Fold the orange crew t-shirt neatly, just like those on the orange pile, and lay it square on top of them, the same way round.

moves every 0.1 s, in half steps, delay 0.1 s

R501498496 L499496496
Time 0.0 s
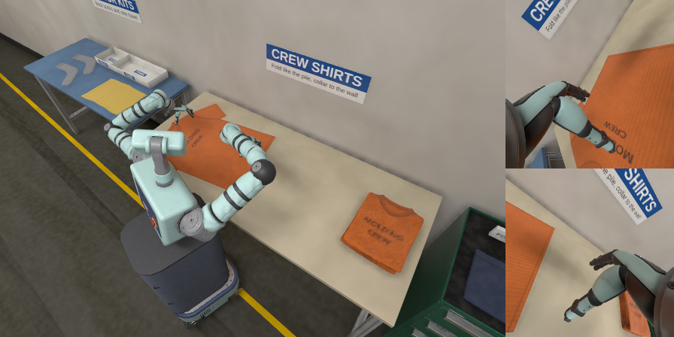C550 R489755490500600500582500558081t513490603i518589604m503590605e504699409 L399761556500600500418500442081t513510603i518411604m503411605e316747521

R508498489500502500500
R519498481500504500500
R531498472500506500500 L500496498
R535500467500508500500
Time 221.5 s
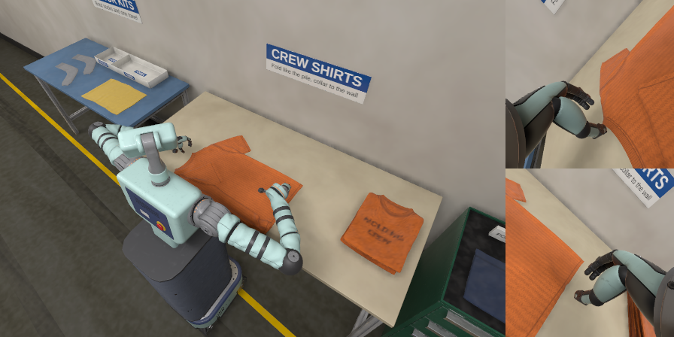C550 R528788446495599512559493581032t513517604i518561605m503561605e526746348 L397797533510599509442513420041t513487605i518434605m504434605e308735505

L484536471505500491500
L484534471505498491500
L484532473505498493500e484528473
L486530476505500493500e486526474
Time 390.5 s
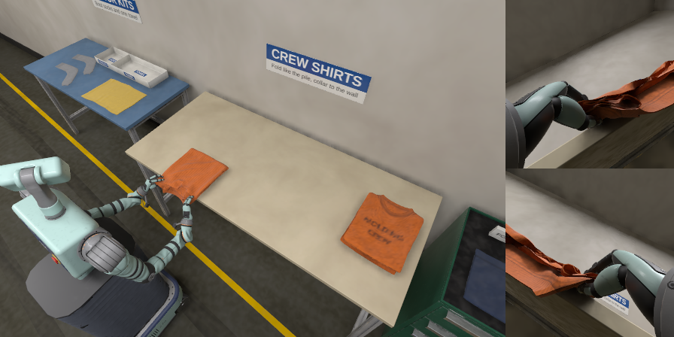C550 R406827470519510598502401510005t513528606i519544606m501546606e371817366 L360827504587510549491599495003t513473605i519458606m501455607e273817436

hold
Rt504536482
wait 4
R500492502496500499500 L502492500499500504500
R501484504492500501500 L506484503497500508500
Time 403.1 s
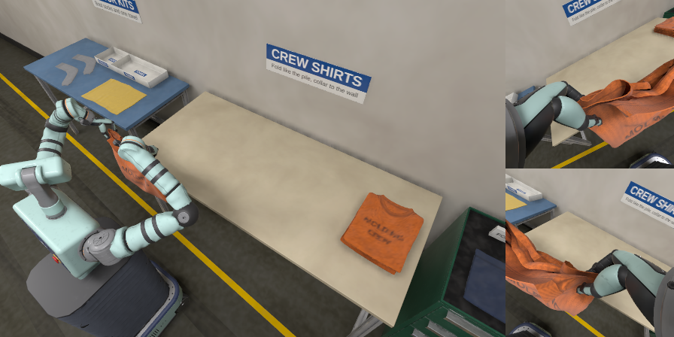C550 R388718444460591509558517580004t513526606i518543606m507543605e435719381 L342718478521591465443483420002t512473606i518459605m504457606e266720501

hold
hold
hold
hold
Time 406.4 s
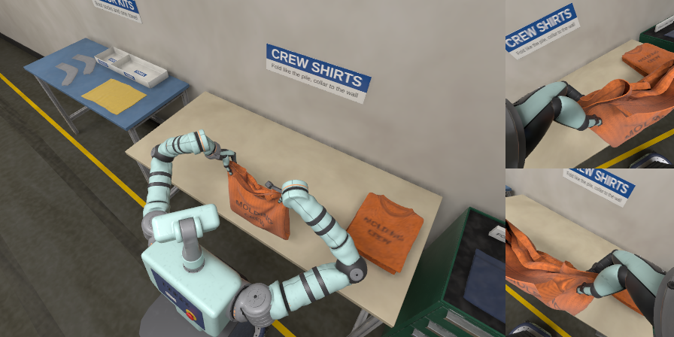C550 R525718394460591509558517580004t513526606i518543606m507543605e569719332 L479718427521591465443483420002t512473606i518459605m504457606e400720453

B520431499
B520432500
B519433500
B519434500
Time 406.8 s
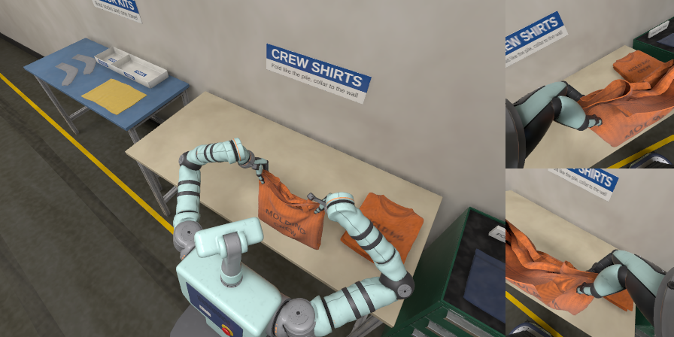C550 R556718383460591509558517580004t513526606i518543606m507543605e599719321 L509718416521591465442483420002t512473606i518459605m504457606e431720442

B518436500
B517438500
B517439500
B517442500
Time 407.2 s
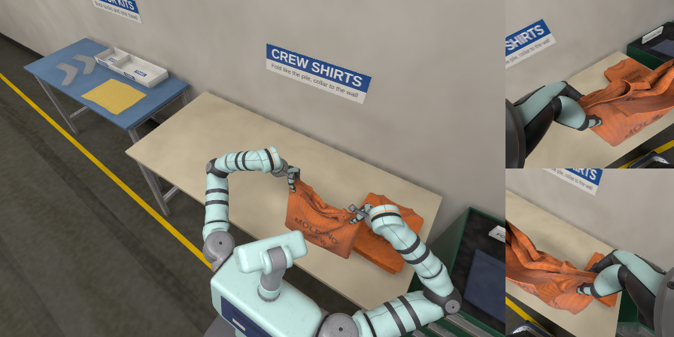C550 R584718372460591509558517579004t513526606i518543606m507543605e627719310 L537718406521591465442483420002t512473606i518459605m504457606e459720431

B516445500
B515448500
B514451500
B513454500
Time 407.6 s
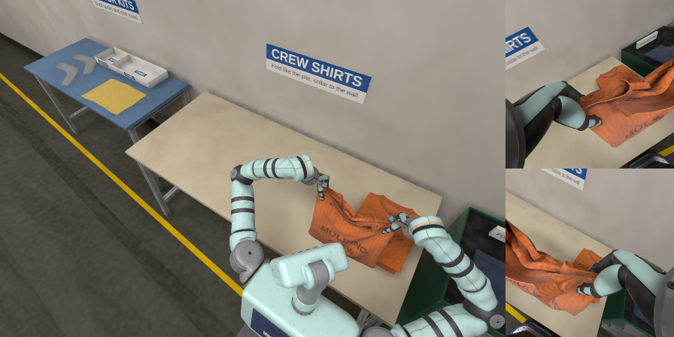C550 R608718364460591509558517579004t513526606i518543606m507543605e652719301 L561718397521592465442483420002t512473606i518459605m504457606e483720422

B512457500
B511461500
B510465500
B510468500
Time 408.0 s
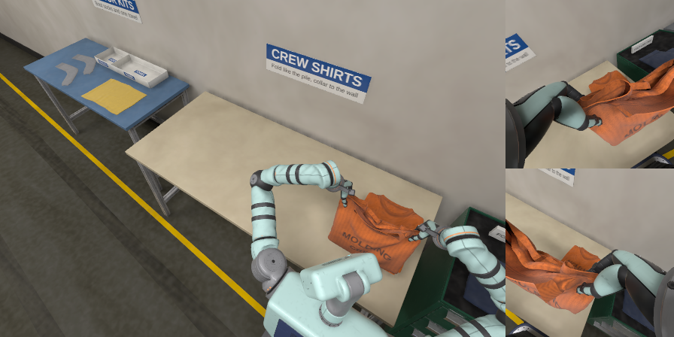C550 R626718357460591509558517580004t513526606i518543606m507543605e671719294 L580718390521592465442483420002t512473606i518459605m504457606e502720415

B508472500
B507476500
B506480500
B504484500
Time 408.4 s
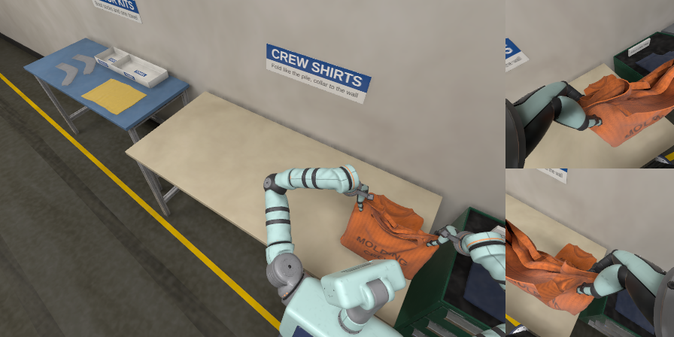C550 R638718353460591509558517580004t513526606i518543606m507543605e683719290 L591718386521592465442483420002t512473606i518459605m504457606e515720411

B503489499
B502493500
hold
hold
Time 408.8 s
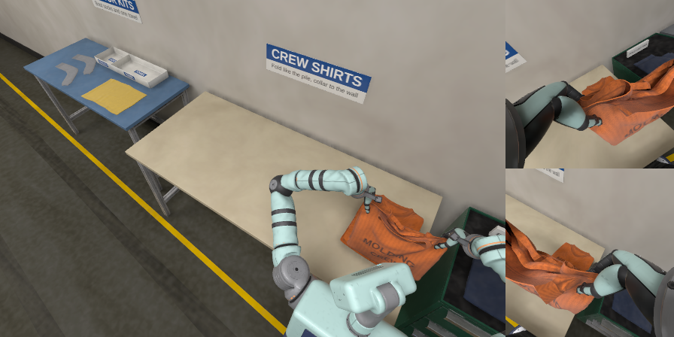C550 R642718351460591509558517579004t513526606i518543606m507543605e689719288 L596718384521592465442483420002t512473606i518459605m504457606e520720409

hold
hold
hold
hold
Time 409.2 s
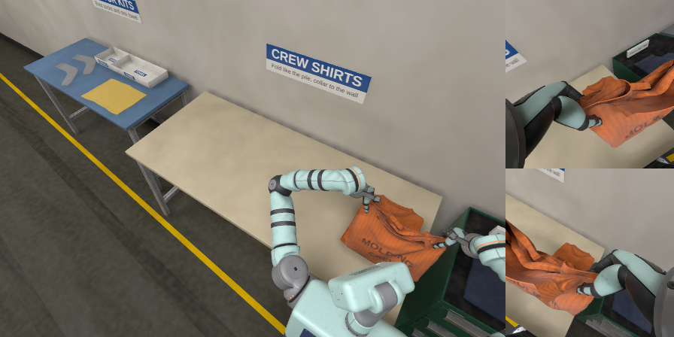C550 R641718351460591509558517579004t513526606i518543606m507543605e689719288 L595718385521591465442483420002t512473606i518459605m504457606e520720409

hold
hold
hold
hold
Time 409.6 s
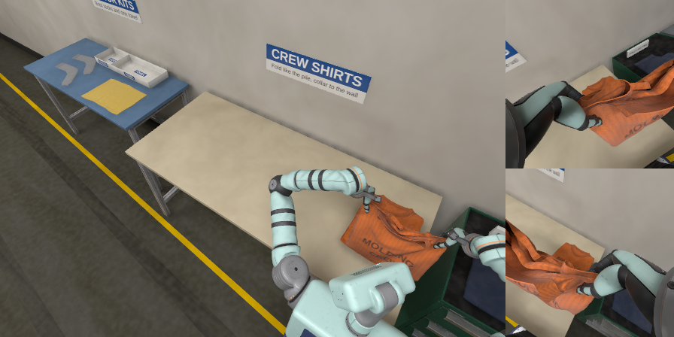C550 R641718351460591509558517579004t513526606i518543606m507543605e689719288 L595718385521591465442483420002t512473606i518459605m504457606e520720409

hold
hold
R500504498e502492484 L500504498e484492496
R500514500e503482466 L500514500e469482491
hold
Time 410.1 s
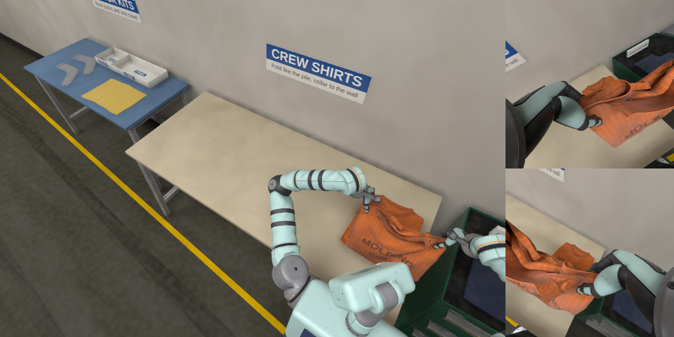C550 R641719352460591509558517579004t513526606i518543606m507543605e689718286 L595719385521591465442483420002t512473606i518459605m504457606e518719408

hold
hold
hold
hold
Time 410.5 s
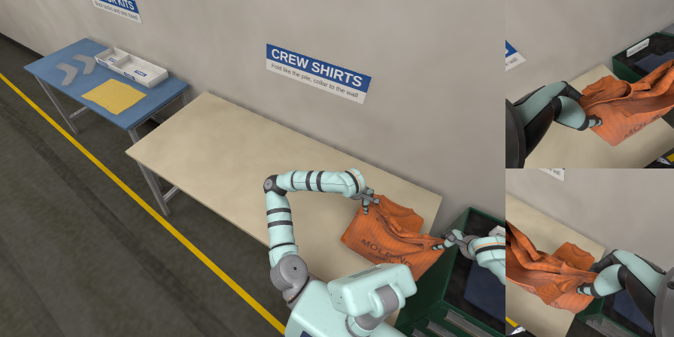C550 R641721351460591509558517580004t513526606i518543606m507543605e689716283 L595720385521591465442483420002t512473606i518459605m504457606e516717408

hold
L497496493500500500500
L497496495
hold
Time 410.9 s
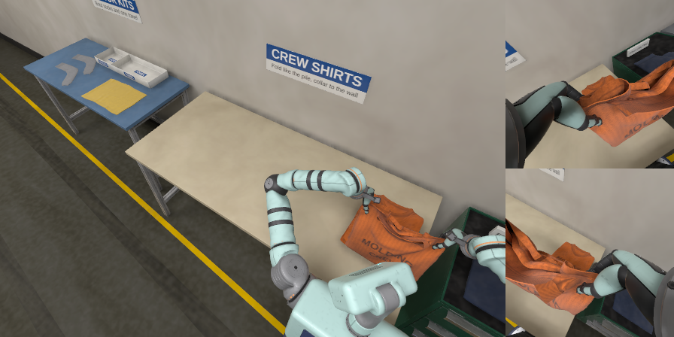C550 R641720352460591509558517579004t513526606i518543606m507543605e689716283 L595721385521591465442483420002t512473606i518459605m504457606e516717408

hold
hold
hold
hold
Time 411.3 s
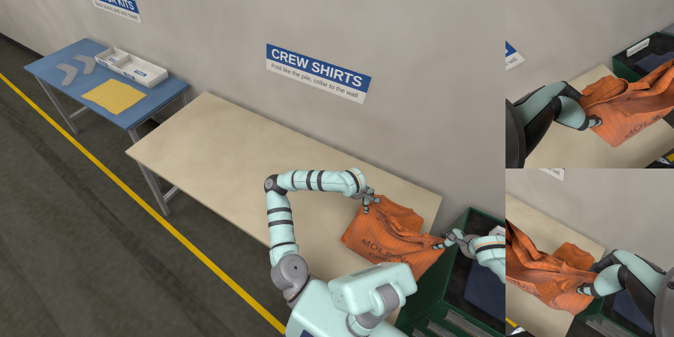C550 R641721352460591509558517579004t513526606i518543606m507543605e689716283 L595721385521591465442482420002t512473606i518459605m504457606e516717408

hold
hold
hold
hold
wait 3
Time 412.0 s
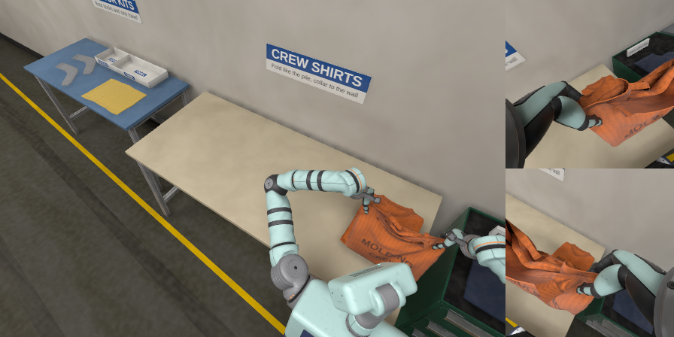C550 R641720352460591509558517579004t513526606i518543606m507543605e689716283 L595721385521591465442483420002t512473606i518459605m504457606e516717408

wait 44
R498504500 L496504501
R495512503 L495512503
R493518505 L495516505
R493520507498500502500 L493520507498500502500
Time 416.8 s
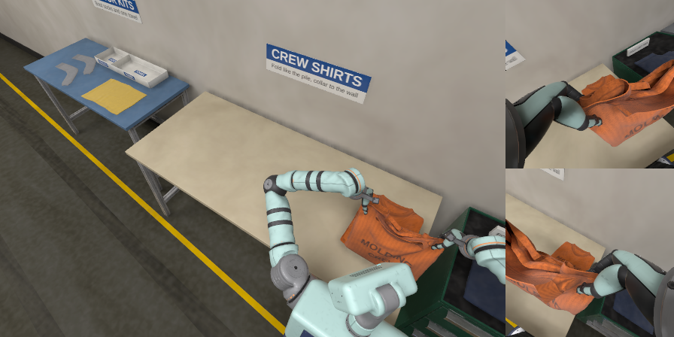C550 R641722352460591509558517579004t513526606i518543606m507543605e689717284 L595722386521591465442483420002t512473606i518459605m504457606e515719408

R495520509 L493522509
R497522510 L495522509
R497526510498498502500 L495524509498500502500
R497526510 L496526512
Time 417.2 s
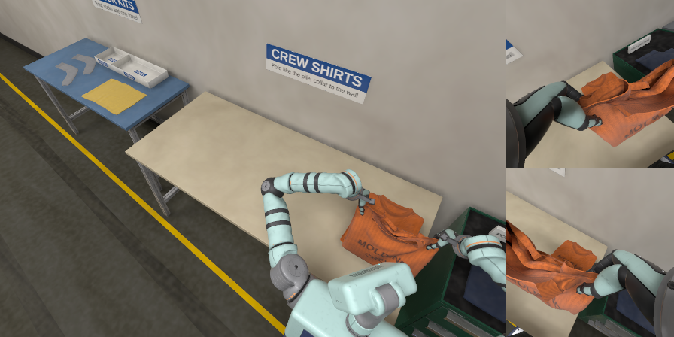C550 R640727354460591508558518579004t513526606i518543606m507543605e689721286 L594727388520591464443481420002t512473606i518459605m504457606e512723408

R496528512497500504500e499530518 L496528514498500502500e498534502
R498530514495500503500e497532520 L496530514495500503500e499536504
R498530516495500503500 L498530516495500503500
R500530516495500503500 L500530516495500503500
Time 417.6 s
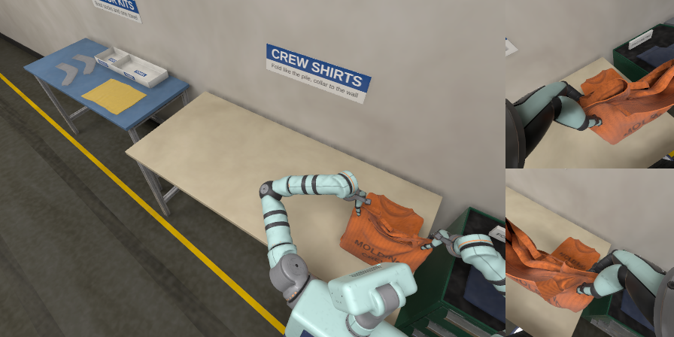C550 R640735358458590505557522579004t513526606i518543606m507543605e689726289 L593735391518591462443478421002t512473606i518459605m504457606e511729409

R502530514495500503500 L500530516495500503500
R504532515495500503500 L502530516495500503500
R507530519495500503500 L505530519495500503500
R511530522493500505500 L509530522493500505500
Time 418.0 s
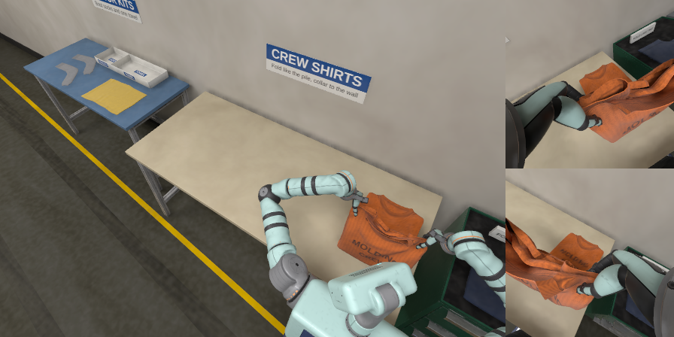C550 R640742362455589502556526578004t513526606i518543606m507543605e689732291 L593742395516589458443474422002t512473606i518459605m504458606e510735409

R516530525491500507500e491532519 L514530524491500507500e522528501
R520528527491500507500e491532519 L520528527491500507500e528528502
R524526528491500507500e491528519 L524528530491498507500e530524503
R524528528491500505500 L524526530493498507500
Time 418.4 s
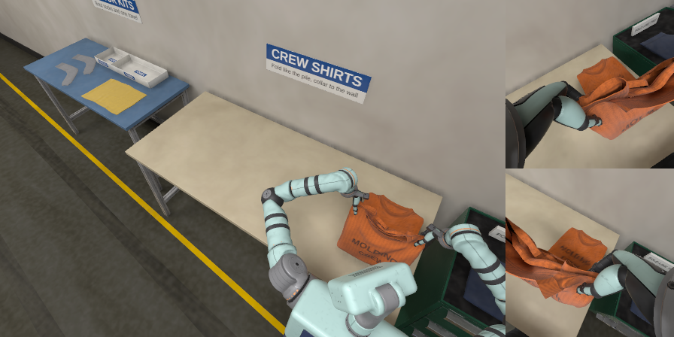C550 R644749368451587496555534576004t513526606i518543606m507543605e687738295 L596749401512587452445466424002t512473606i518459605m504458606e514741409

R522526526493500505500 L522526528493500505500
R520526525493502505500 L518526525493500505500
R519528523495502503500 L517526523495500503500
R517528523495500503500 L517526523495500503500
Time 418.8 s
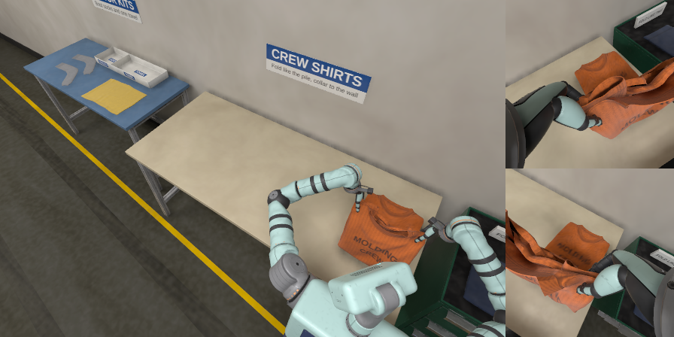C550 R649756374447584490553542574004t513526606i518542606m507543605e685743299 L602756408507584447447458426002t512473606i518459605m504458606e520744409

R517526523495500503500 L517526523495500503500
R517524521495500503500 L517526521495500503500
R515524519495500503500 L517524521
R513524518 L515522519498498502500e527520494
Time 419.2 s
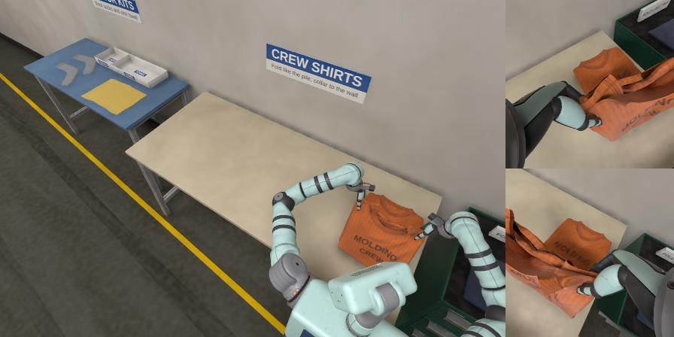C550 R653763380445582487552546572004t513526606i518542606m507543605e683746302 L606763414505582443448453428002t512473606i518459605m504458606e524748409

R513520518498500502500e483520518 L514522516497498504500e527520494
R512518516497500504500 L512520516498500502500
R512518514498502502500 L512518516498500502500
R512516514498502500500 L512516514498500502500
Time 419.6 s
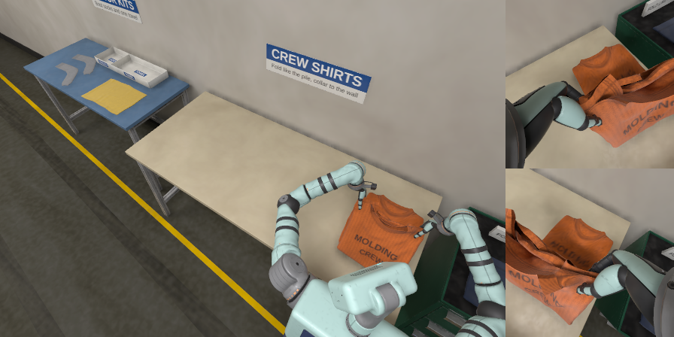C550 R656768384442580485550550571004t513526606i518542606m507543605e680750305 L609768418504581441449451429002t512473606i518459605m504458606e529751408

R510514512498500502500 L508514511
R509514509 L507512507500500500500
R507510509 L507510507498500502500
R505508507500500500500 L507508507
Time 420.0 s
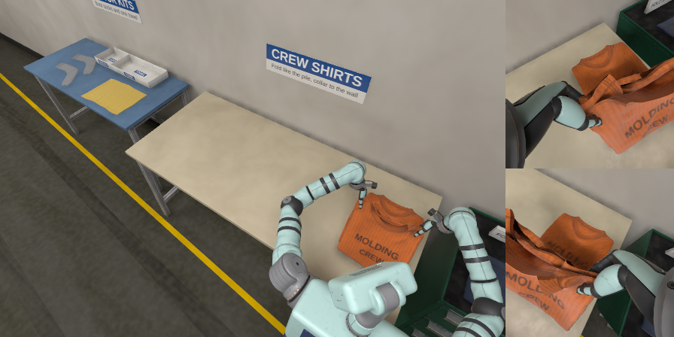C550 R659772387442580483550551570004t513526606i518542605m507543605e678751308 L611772421503580440450449430002t512473606i518459605m504458606e533753407

L504504503
hold
hold
hold
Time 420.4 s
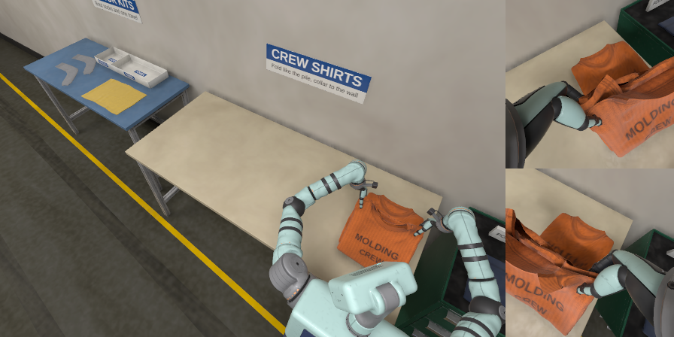C550 R660774389442579483550551570004t513526606i518542606m507543605e678752308 L613774423502579439450448431002t512473606i518459605m504458606e534753407

hold
hold
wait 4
R502502502 L502502502
R507508507498500502500 L505508507
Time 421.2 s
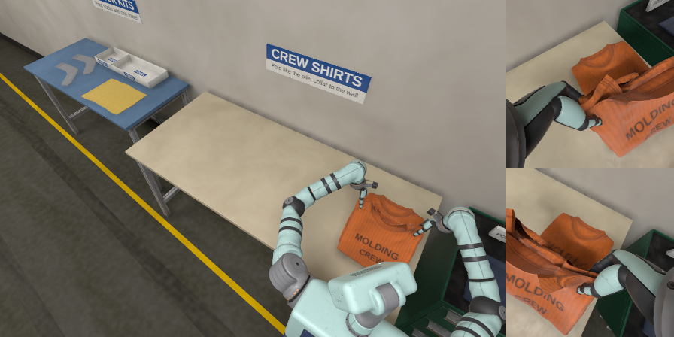C550 R660774388442580483550551570004t513526606i518542606m507543605e678752308 L612774423502579439450448431002t512473606i518459605m504458606e534753407

R509512509 L509510509
R510514514 L512514512
R512518514 L512518514498500502500
R512520516500500500500 L512520516
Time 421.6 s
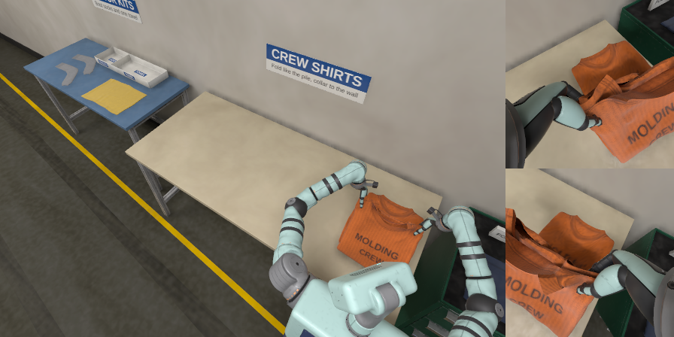C550 R662777391441579482550553569004t513526606i518542605m507543605e676752311 L615777425502579439450448431002t512473606i518459605m504458606e537754406

R513522518 L514520516
R515522519 L515522519
R515524519 L515524519
R515524519 L515524519
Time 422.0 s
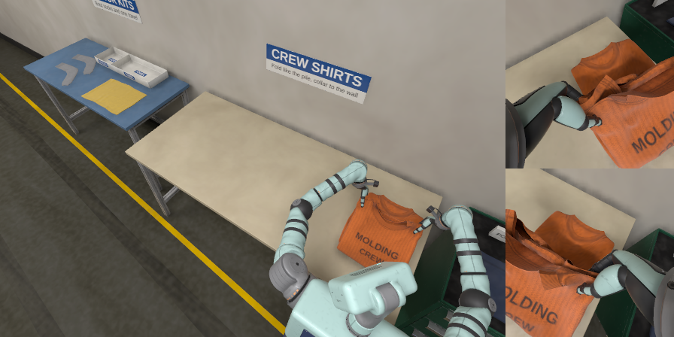C550 R665783396441578482549553569004t513526606i518542605m507543605e672753315 L618783430501578438450447432002t512473606i518459605m504458606e543755405

R514522516 L515522519
R512518516 L514520516
R512516514 L510516514502500498500
R510516512502500498500 L508514511
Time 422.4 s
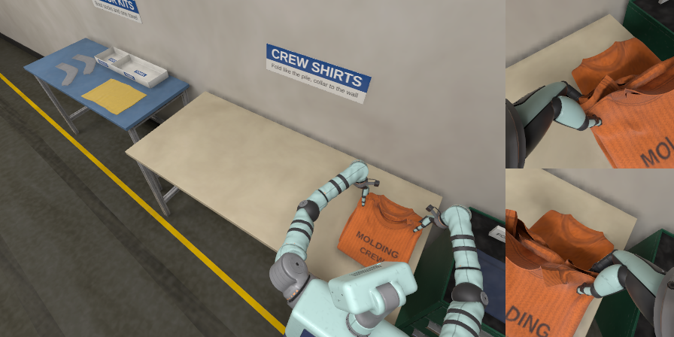C550 R669788401441578482549553569004t513526606i518542606m507543605e668752319 L622789434501578438450446432002t512473606i518459605m504458606e549754403

R507512509 L509512509504498499500
R505508505 L505508507
R502502500 L502502500
hold
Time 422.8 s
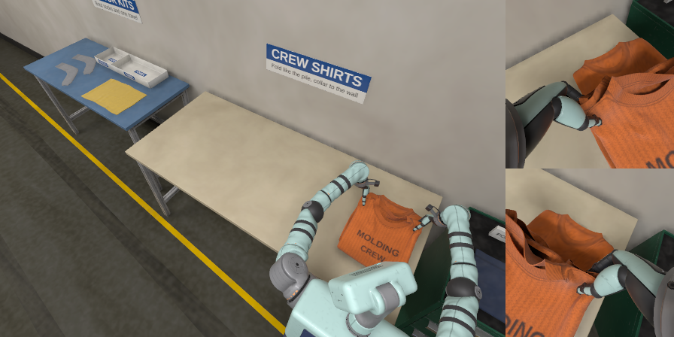C550 R671792403441579483549552569004t513526606i518542606m507543605e664750323 L624792438502579439450448430002t512473606i518459605m504458606e553754401

R499496496500500498500 L499496496
hold
hold
hold
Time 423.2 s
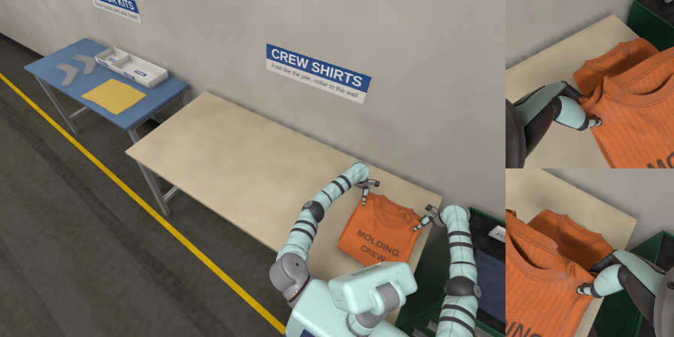C550 R671792404442579483550552569004t513526606i518542606m507543605e664750323 L624792438502580439450448430002t512473606i518459605m504458606e553754401

hold
hold
hold
R497496493
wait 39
R499494496 L499494496
hold
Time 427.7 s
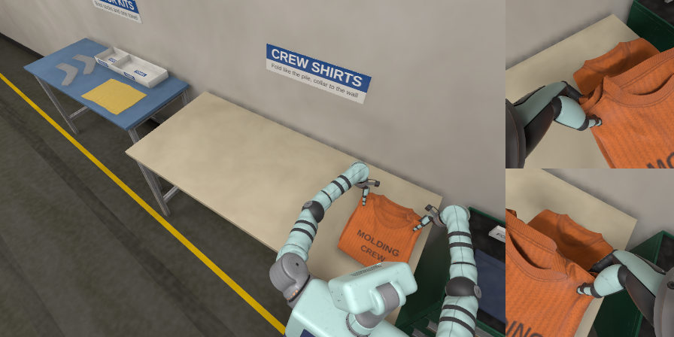C550 R671792404442579483550552569004t513526606i518542606m507543605e664750323 L624792438502580439450448430002t512473606i518459605m504458606e553754401

R497494495e506512503 Le506510503
R497494495e512524500 L496494497e503520509
Re514526502 L498494498e500522512
Re516524502 Le502522514
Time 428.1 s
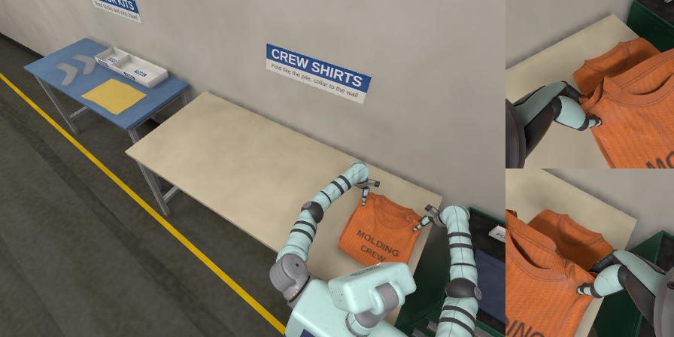C550 R671792403442580483550552569004t513526606i518542606m507543605e666753323 L624792437502580440450448430002t512473606i518459605m504458606e553756402

Re518528503 Le502526516
R499492494e517530505 Le502528516
Re517530507 Le501528518
Re519530509 Le503528521
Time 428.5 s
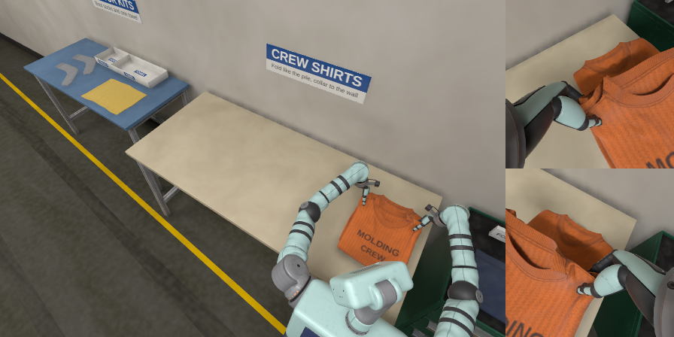C550 R671792404442580483550551569004t513526606i518542606m507543605e671760322 L624792438503580440450449430002t512473606i518459605m504458606e551763406

Re519532511 Le503528521
R498494498e519530511 Le505528519
Re517528511 Le507528519
Re514524512 Le505522517
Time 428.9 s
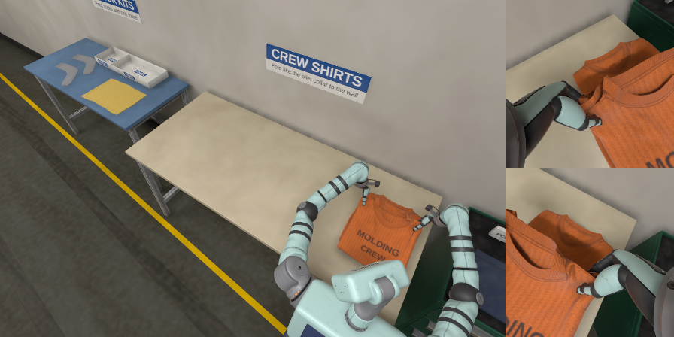C550 R671792404442580483550551569004t513526606i518542606m507543605e676768323 L624792438503580440450449430002t512473606i518459605m504458606e550770411

R499496496e512522512 Le506520515
Re510520512 L498496498e508518513
R498498498e508516511 L498500498e508516511
Re505512509 Le507512509
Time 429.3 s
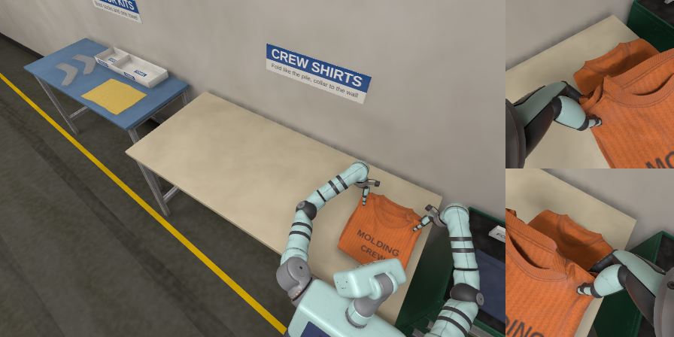C550 R671792403442580483550551570004t513526606i518542606m507543605e680773325 L624792438503580440450449430002t512473606i518460605m504458606e550775416

R499498496
hold
hold
hold
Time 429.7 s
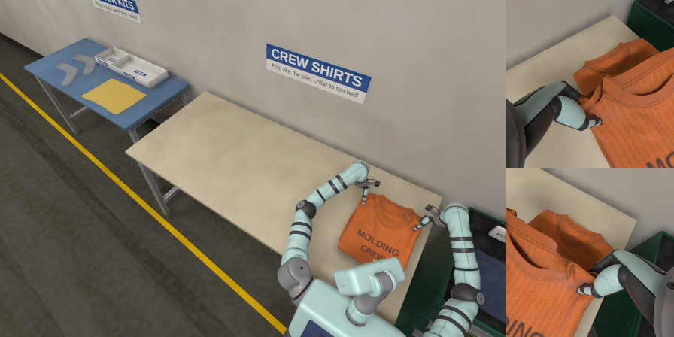C550 R671792404442580483550551570004t513526606i518542606m507543605e682774325 L624792438503580440450449430002t512473606i518460605m504458606e550776417

hold
hold
hold
hold
